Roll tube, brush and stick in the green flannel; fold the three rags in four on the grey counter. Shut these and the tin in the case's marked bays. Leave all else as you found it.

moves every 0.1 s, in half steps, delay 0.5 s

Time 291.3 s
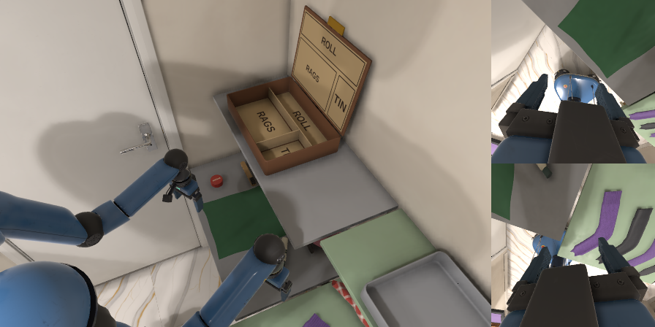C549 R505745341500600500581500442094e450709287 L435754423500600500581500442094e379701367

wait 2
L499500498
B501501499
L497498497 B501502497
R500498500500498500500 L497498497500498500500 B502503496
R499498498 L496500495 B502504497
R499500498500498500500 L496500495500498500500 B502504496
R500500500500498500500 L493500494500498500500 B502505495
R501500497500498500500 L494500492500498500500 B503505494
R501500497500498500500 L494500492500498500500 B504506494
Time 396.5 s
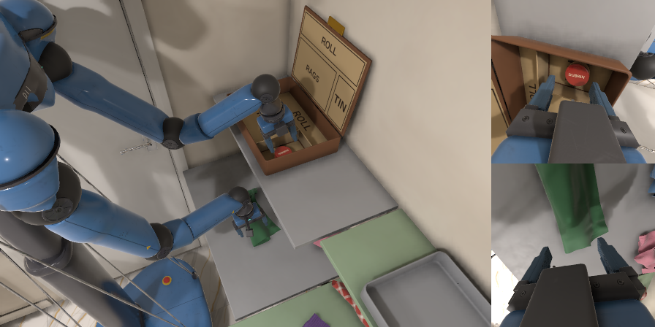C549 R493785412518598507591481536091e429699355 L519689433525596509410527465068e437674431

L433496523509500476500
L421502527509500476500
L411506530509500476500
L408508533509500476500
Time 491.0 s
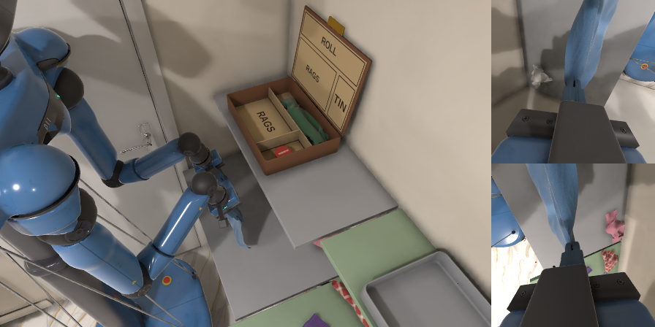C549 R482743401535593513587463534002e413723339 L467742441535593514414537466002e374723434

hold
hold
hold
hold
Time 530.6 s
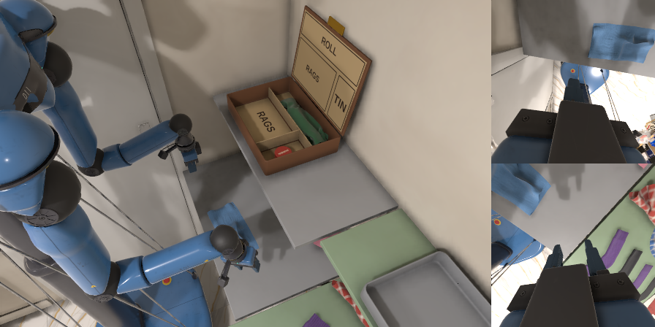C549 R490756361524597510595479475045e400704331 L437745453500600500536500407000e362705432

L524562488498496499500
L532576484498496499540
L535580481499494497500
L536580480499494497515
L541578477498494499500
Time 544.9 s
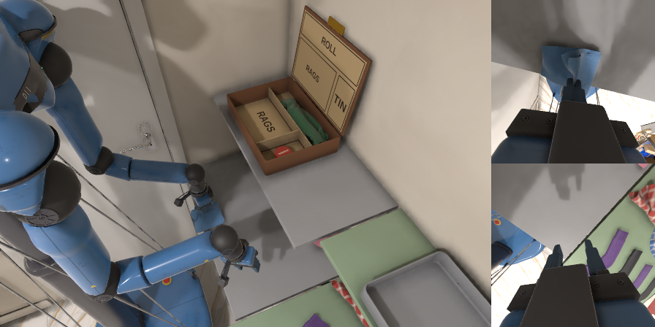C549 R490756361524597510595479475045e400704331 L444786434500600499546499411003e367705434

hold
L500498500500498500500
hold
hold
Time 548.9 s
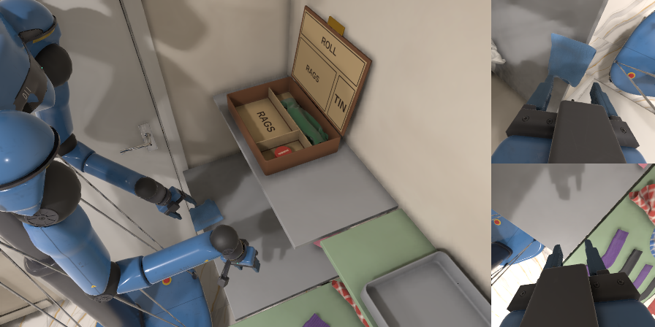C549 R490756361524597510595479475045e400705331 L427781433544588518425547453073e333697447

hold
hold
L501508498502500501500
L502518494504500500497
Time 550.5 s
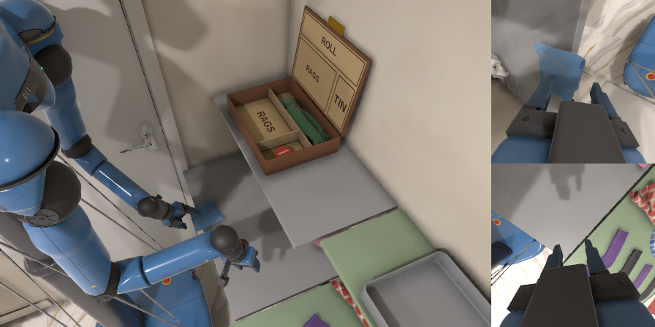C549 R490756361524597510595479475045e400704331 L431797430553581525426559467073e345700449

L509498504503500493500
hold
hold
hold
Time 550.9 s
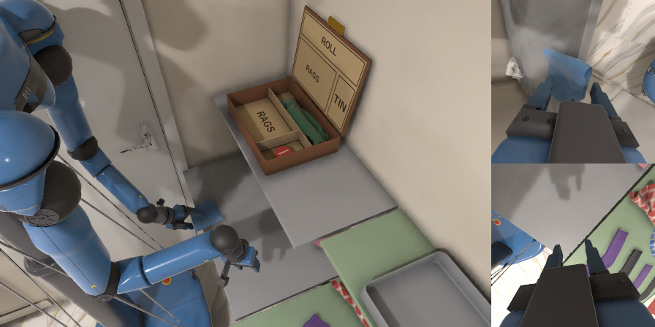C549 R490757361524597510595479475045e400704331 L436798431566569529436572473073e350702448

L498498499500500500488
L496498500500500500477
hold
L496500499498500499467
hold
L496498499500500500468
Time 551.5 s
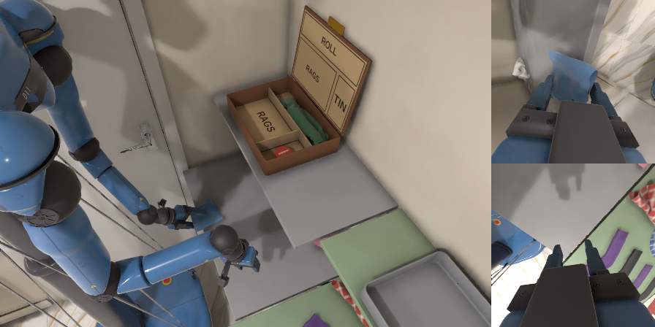C549 R490757361524597510595479475045e400704331 L438798432569566530440576475073e351702447

L494498498
L494500498500500500490
L496500499
L496498499500500500490
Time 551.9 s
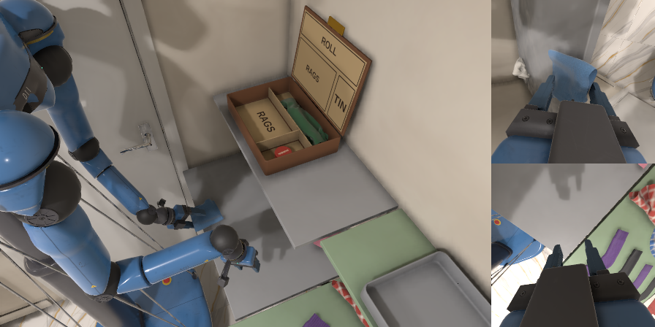C549 R490757361524597510595479475045e400704331 L437798432569566530440576474062e351702447

L494498498500500500490
hold
L498498499
hold
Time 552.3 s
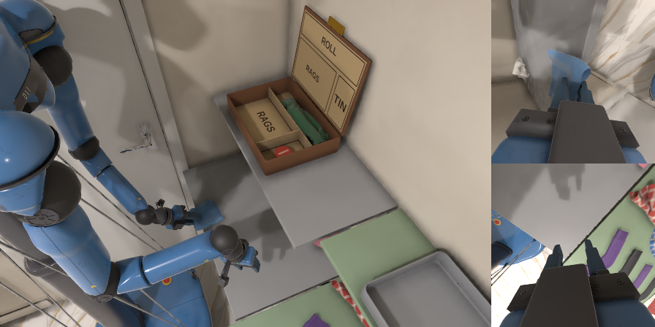C549 R490757361524597510595479475045e400704331 L436797431569566530440576474023e351702448

hold
L500500500500500500503
L500500500500500500493
L500500500500500500493
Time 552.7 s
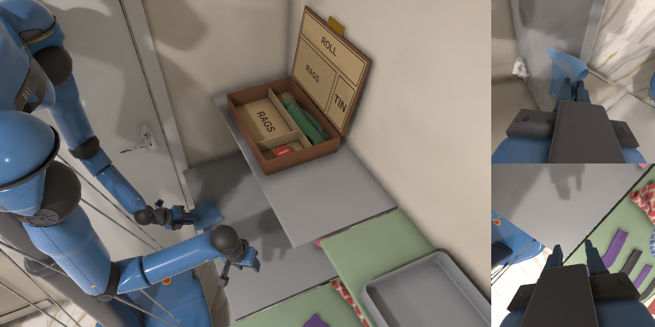C549 R490757361524597510595479475045e400704331 L435797431569566530440576474014e351702449

L500500500500500500492
L500500500500500500493
L500500500500500500495
L500500500500500500495
L500498500500500500495
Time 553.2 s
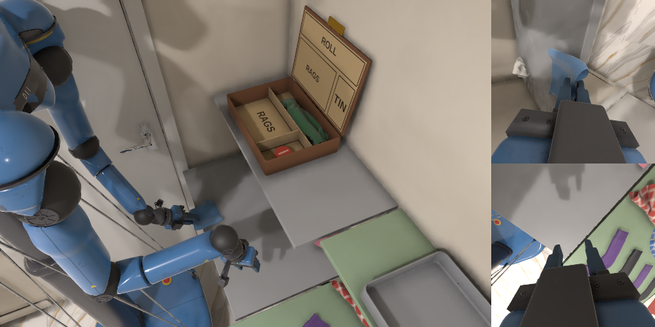C549 R490757361524597510595479475045e400704331 L435797431569566530440576474016e351702449

L500498500500500500495
hold
hold
hold
hold
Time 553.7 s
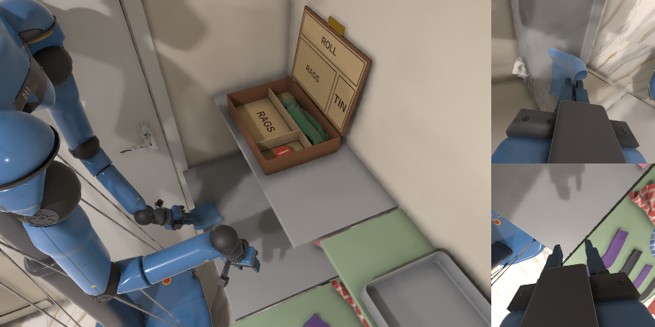C549 R490757361524597510595479475045e400704331 L435797431569566530440576474010e351702449

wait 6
L506488502497500507500
L513474505493502517500
L522460509491502522500
L531446508491502522500
L536436506492504521500
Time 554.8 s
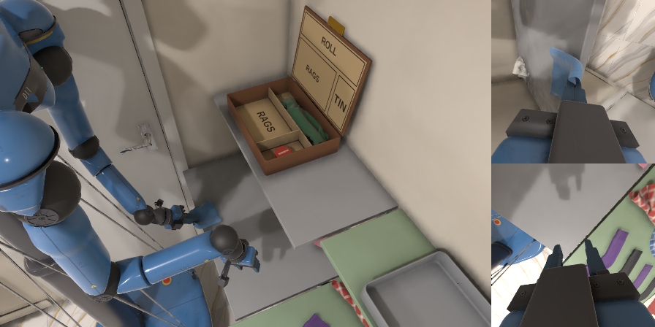C549 R490757361524597510595479475045e400704331 L435797431569565530440576474003e350702449

L538434506493504517500
L541434505494502515500
L540432503494502515500
L539430500494502515500
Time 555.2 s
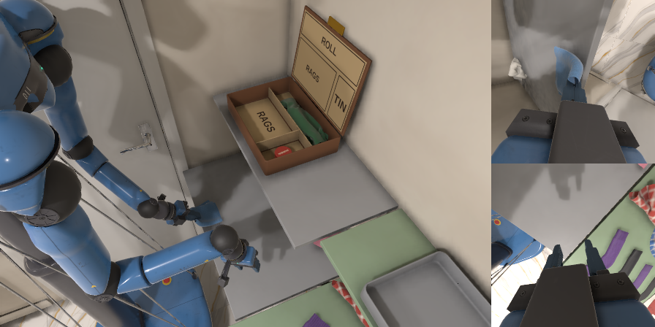C549 R490757361524597510595479475045e400705331 L438792432562574526432567471003e345701447

L535430499496502516500
L530428499499502508500
L527426498501502498500
L526424495502502494500
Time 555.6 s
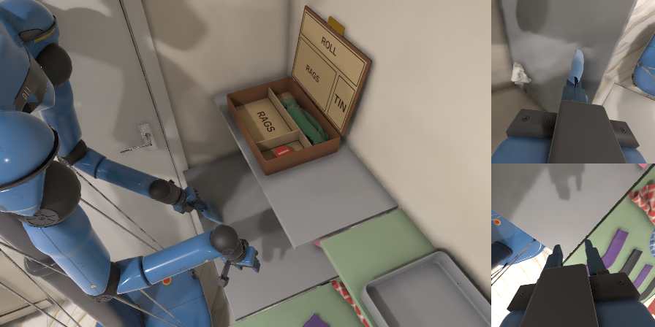C549 R490756361524597510595479475045e400705331 L446778434552583521423556469003e343701441

L526422495502502494500
L526420493502502494500
L524420492502504494500
L523422492501504496500
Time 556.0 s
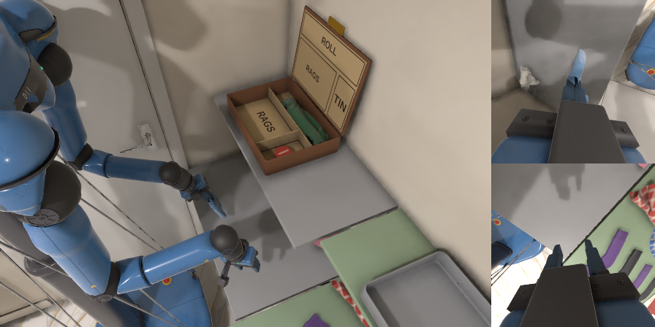C549 R490757361524597510595479475045e400704331 L454762434544588517418547469003e350703438

L523422492501502496500
L521420491502502494500
L519418490502502494500
L519420490503504493500
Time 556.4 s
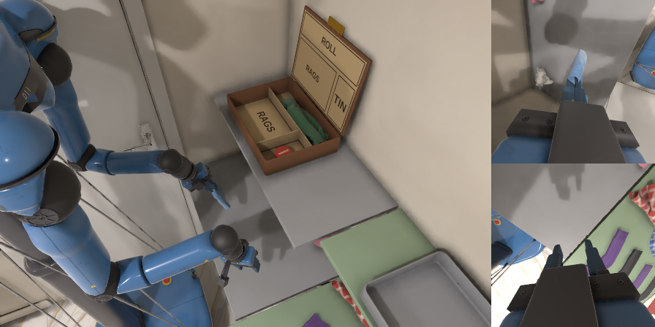C549 R490756361524597510595479475045e400704331 L460744432548586517419551471003e354704437

L520420488502506488500
L518418488503506486500
L516416487503506486500
L517416485503508486500
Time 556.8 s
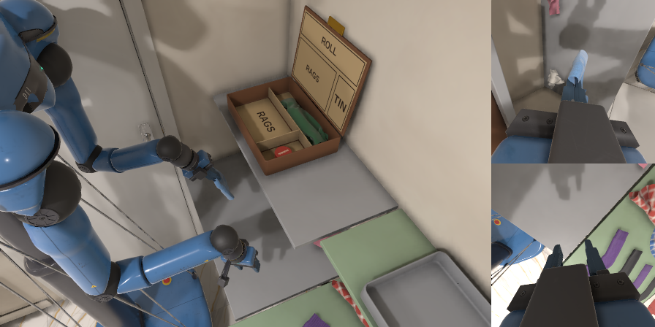C549 R490757361524597510595479475045e400704331 L465727430552584517421554473003e361704436

L516416487505508487500
L515418489506508485500
L516420491504506484500
L518420498503504486500
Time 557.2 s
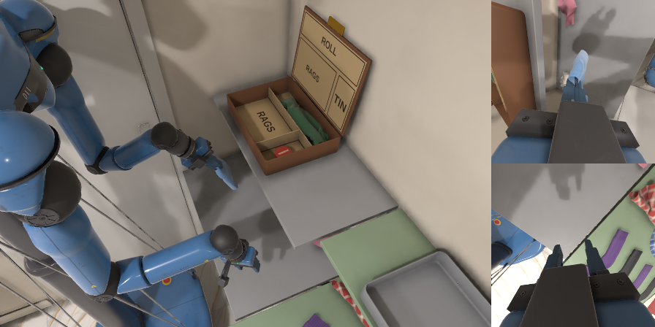C549 R490757361524597510595479475045e400704331 L469709428559579517424561477003e368705434

L521418508502504488500
L527418519502502488500
L534418528502498488500
L539430537502498490500
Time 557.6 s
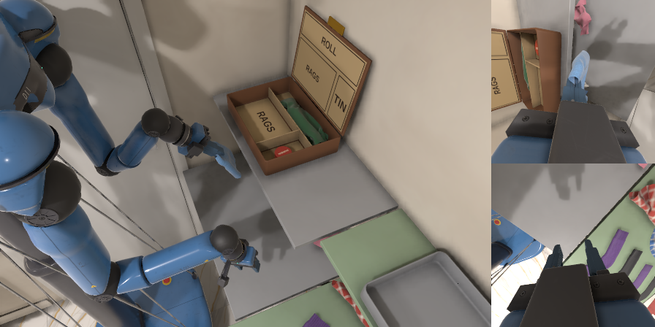C549 R490757361524597510595479475045e400704331 L472690425568572516430570484003e378704432

L542448542501498492500
L537470549501496496500
L533486558500494500500
L531494570499492504500
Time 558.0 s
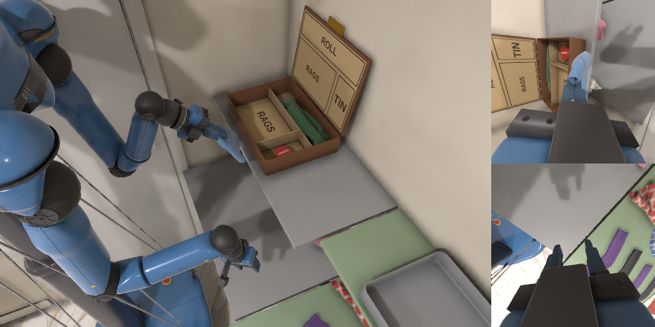C549 R490756361524597510595479475045e400704331 L477672427575564515437577487003e391702428

L532496579499490504500
L530498583500492504500
L528498584500492506500
L524500582498492506500
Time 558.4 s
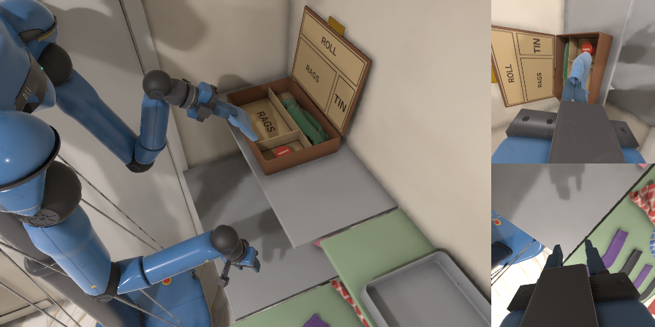C549 R490757361524597510595479475045e400704331 L485660436578560517441580487003e405697430

L519506578497492507500
L514512570496492509500
L512516558496492509500
L507514543499494508500
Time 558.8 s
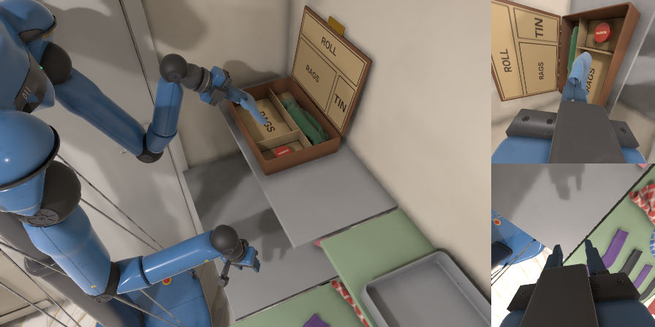C549 R490756361524597510595479475045e400704331 L492660452575563521440578483003e412694437

L504510529
L501506515499498502500
hold
hold
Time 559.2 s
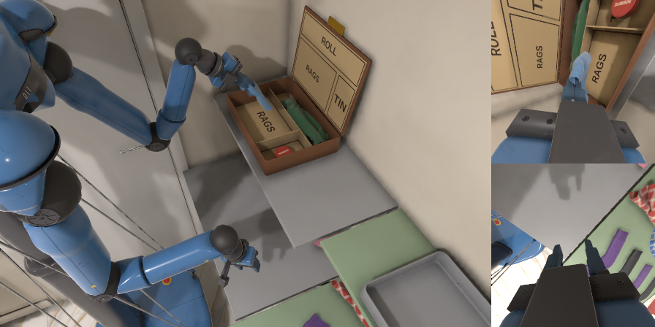C549 R490757361524597510595479475045e400704331 L497661470569568524436573477003e417690446

hold
hold
hold
L505506508499500502500
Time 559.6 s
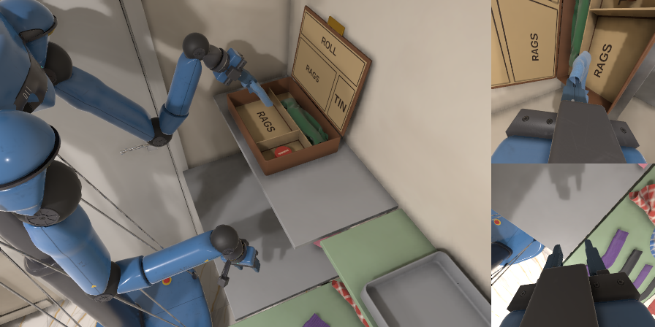C549 R490757361524597510595479475045e400705331 L498664477566571525434570474003e418689449

L509512514498500506500
L515520521497500507500
L518528524496500511500
L522532521495500513500
L523534518494500515500
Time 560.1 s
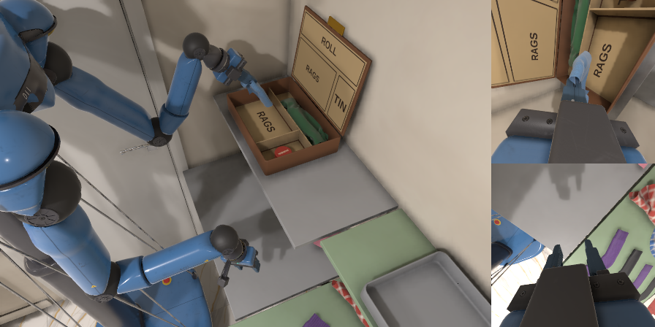C549 R490757361524597510595479475045e400704331 L498664477565571525434570474003e418689449

L522536515494500515500
L519536512494500515500
L509540505494500515500
L497544501494500515500
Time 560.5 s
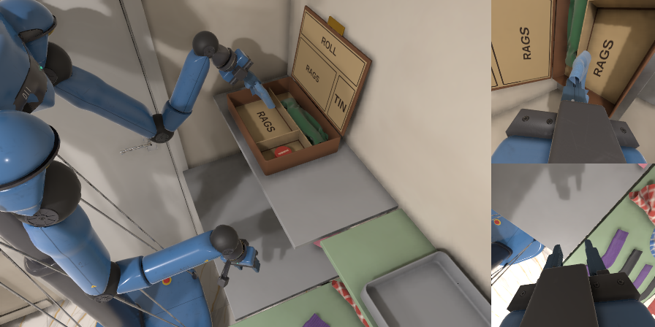C549 R490756361524597510595479475045e400705331 L502669482560576523429564472003e420688452

L489542496495500513500
L483540493496500511500
L476538491496500511500
L468536488496500511500
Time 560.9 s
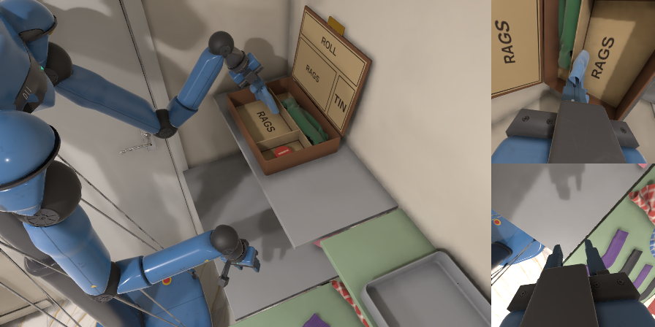C549 R490757361524597510595479475045e400704331 L507678485551584520422554470003e423684454

L466532487496500509500
L468532488496500509500
L472530489497500507500
L476526491497500507500
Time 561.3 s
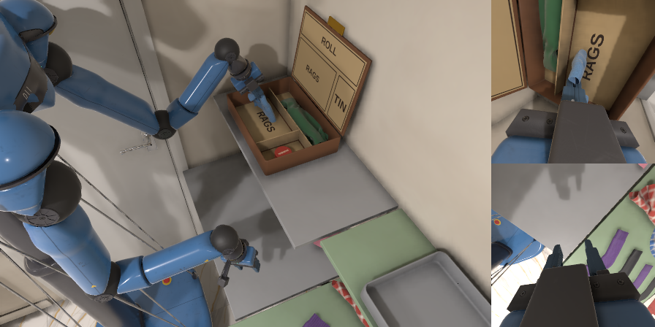C549 R490757361524597510595479475045e400704331 L504687484542589516417545468003e422685454

L481518493498500506500
L485512494499500504500
hold
hold
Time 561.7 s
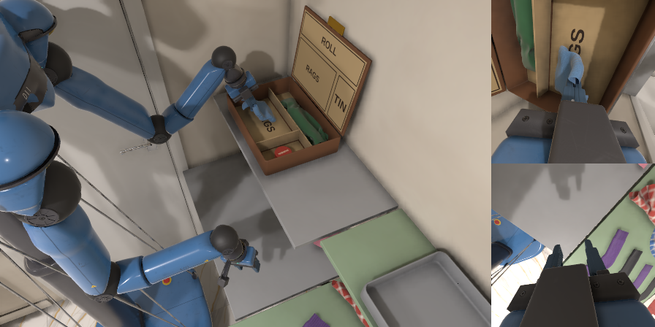C549 R490757361524597510595479475045e400705331 L497694481536592514414538467003e417689452

L500500500
hold
hold
hold
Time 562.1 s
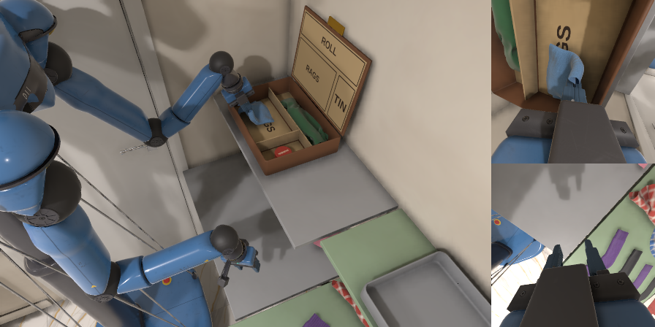C549 R490757361524597510595479475045e400704331 L493698480532594512413535466003e414691451

L506494502501500496527
L510484502503500493533
L505462498504500489500
L498444495506502485535
L492438486507502483500
L490440475507502481519
L490448464507504481500
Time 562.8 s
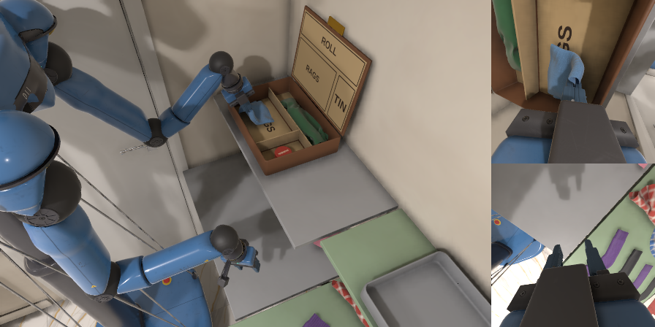C549 R490757361524597510595479475045e400705331 L494698480534593513413537466003e414691451

L488460459507504483500
L488476454506504485500
L488488454504506489503
L486494454503506493500
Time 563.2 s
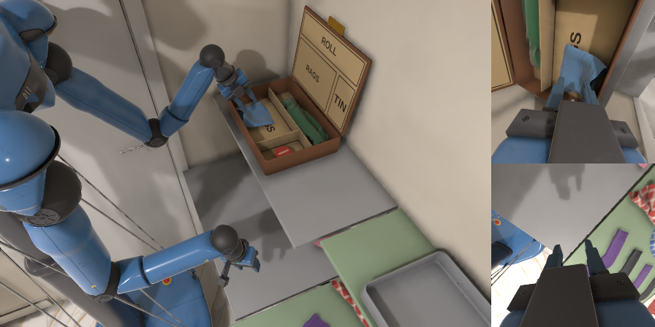C549 R490757361524597510595479475045e400704331 L494686478545588517418548469039e414691450

L485496451501506492500
L484498447501506492500
L482498446503506493500
L483498444502506494500
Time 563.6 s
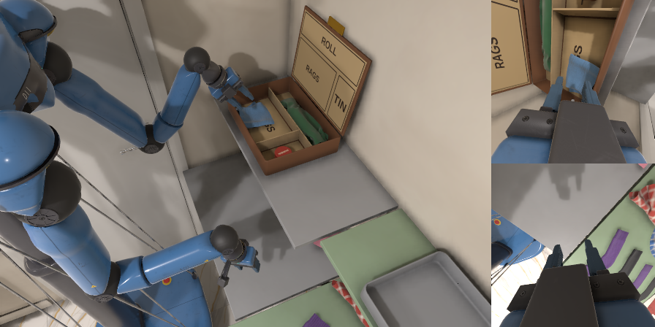C549 R490757361524597510595479475045e400704331 L491678468556581519424559474042e411694446

L482498441500506494503
L485498445500506494500
L487498452502504494500
L489500461501502496500
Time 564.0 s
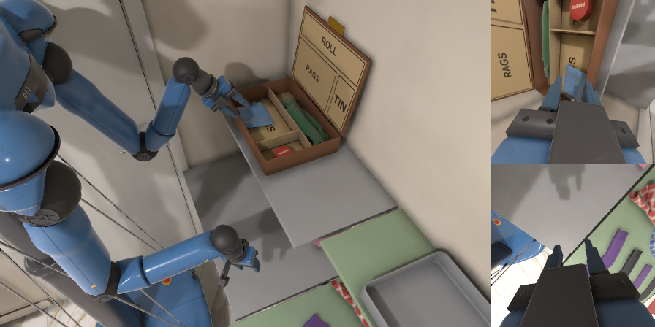C549 R490757361524597510595479475045e400705331 L488677457562577518426564479042e406697440

L493500474501502498500
L496500488
hold
L500500500
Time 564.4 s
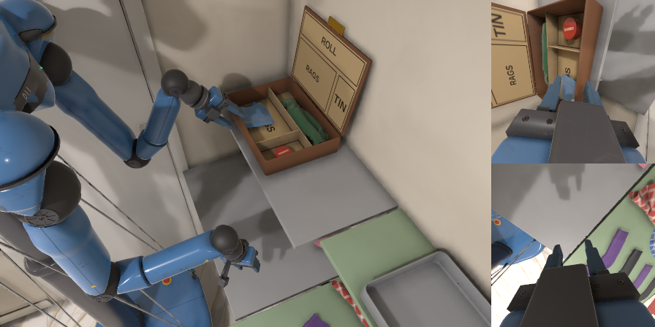C549 R490757361524597510595479475045e400705331 L484677445566573516429568483045e400699435

hold
hold
R497508503502498501500 L488516487
R493516508 L474534473
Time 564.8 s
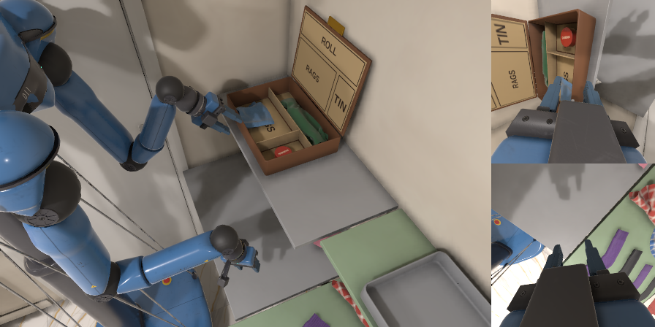C549 R490757361524597510595479475045e400704331 L483677440567572516429569484045e398700433

R489522511501496503500 L461548463497498501500
R489524513503494503500 L457558462497496503500
R491524512503494503500 L464560471495494502500
R491522512503494503500 L475556486492490503500
R494520510504494501500 L481554499488482504500
R494518510504494501500 L484552507484476502500
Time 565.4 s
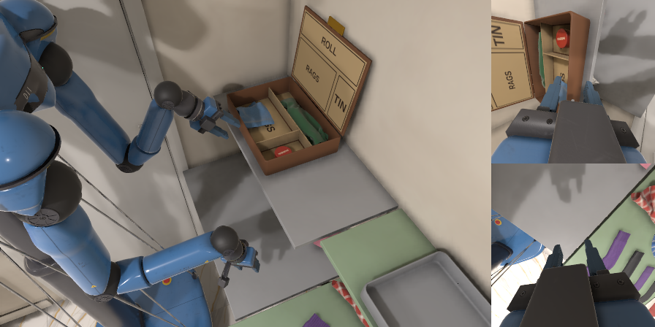C549 R490758362524597511595480476045e400704331 L480681437567573516429569484045e392702432

R493516508503494503500 L484550513483474504500
R493514508504494501500 L483546517483474504500
R493512508504494501500 L482544519482472502500
R491512507504494501500 L484540519482472502500
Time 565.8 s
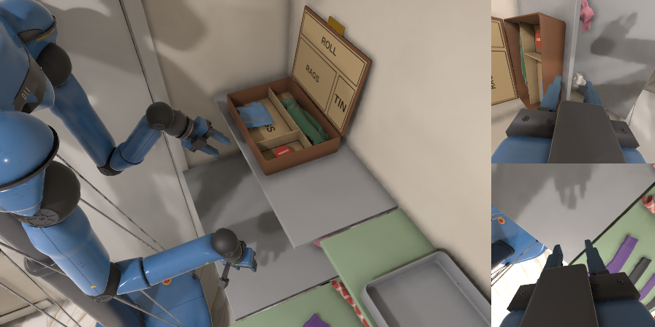C549 R487764365521597514596482480045e400704331 L472693431565575517429567477045e377704433

R493512506504494501500 L486538520483474504500
R495512507504494501500 L488538521483474504500
R495512507504494501500 L490536520482474502500
R493512508504494501500 L493534517483474500500
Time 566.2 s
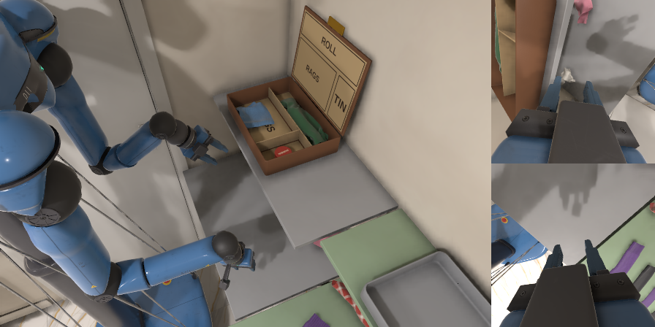C549 R486768367519597517597484484045e400704331 L469705434559578519434561456045e370705434

R493512508504496501500 L493534517483472500500
R493512506504496501500 L493532517483472500500
R493510506504494501500 L493530517484474498500
R493510508504494501500 L495530518484474498500
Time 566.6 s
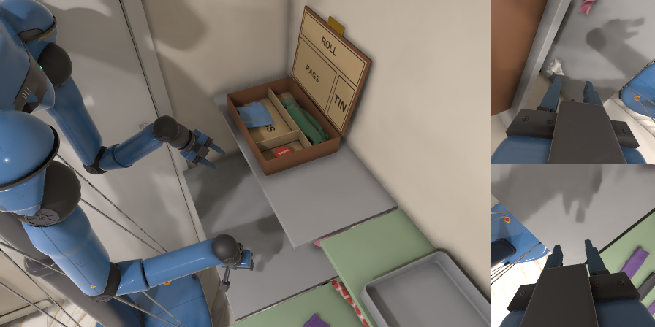C549 R485770368516596521598486488045e399704331 L466714438553582520444552436045e365705435

R493510508504494501500 L497528518483474500500
R493510506504496501500 L497526518483474500500
R495508507504496501500 L498522516486476499500
R496508505504496501500 L499518514487480499500
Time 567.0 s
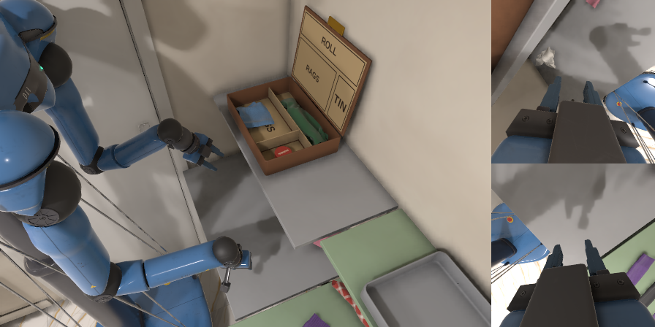C549 R483773370514596524599487491045e399704331 L464721442549585520459542419045e363705435

R497506503 L501512509489484500500
R497504503502498501500 L502506507494488500500
L500504504
hold
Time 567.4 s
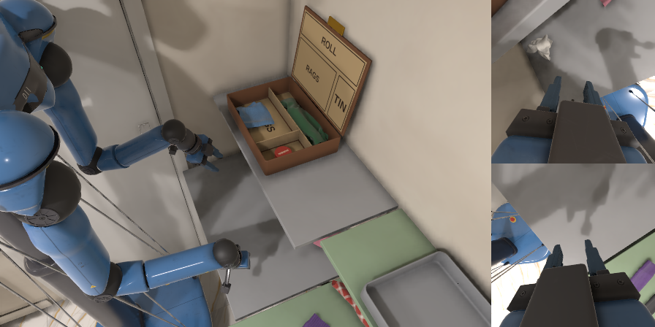C549 R482776372512595527599489495045e400704331 L464728446546587518477531408045e361705434

hold
hold
hold
R500498500 L500504500
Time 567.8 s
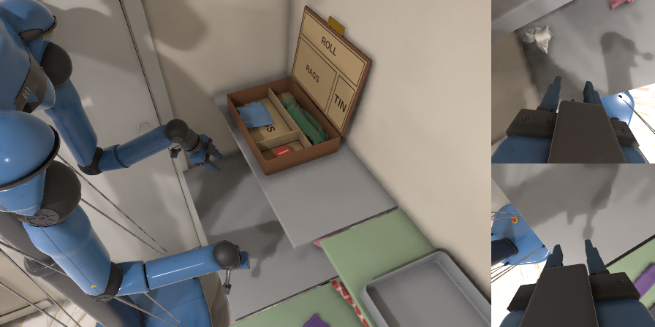C549 R481777372511595530599489497045e400704331 L464731449544588517490524403045e362705434

Re496510499 L500508500e500510500
Re496516499 L500514500e502518501
Re494520498 L500516500e502520501
Re496522499 L500520500e500522500
R500498500e496526499 L500526500e500528500
Re496530499 L500530500e500532500
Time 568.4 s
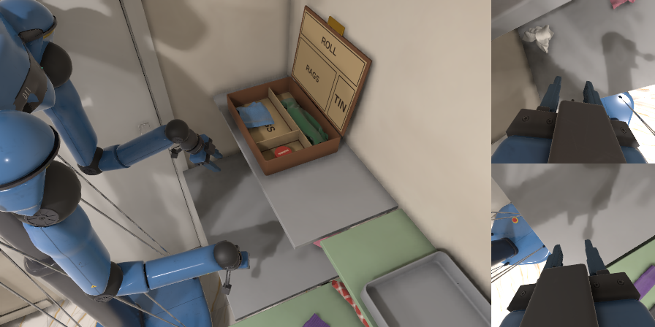C549 R481777373511595530599489497045e400704331 L464731449544588517490524403045e362705434

Re496534499 L500532500e500534500
Re496536499 L500534500e500536500
Re498538499 L500538500e500538500
Re498540499 L500540500e500540500
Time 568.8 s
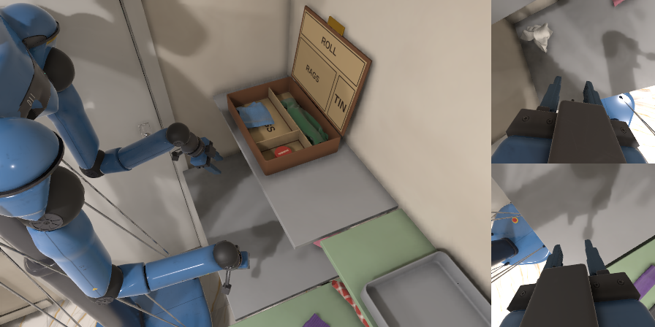C549 R481777373511595530599489497045e399709331 L464735449544588517490524403045e362709434

Re500540500 L498542499e500540500
Re500540500 L500542500e498540499
Re502540501 L500542500e498540499
Re504540501 L500542500e498540499
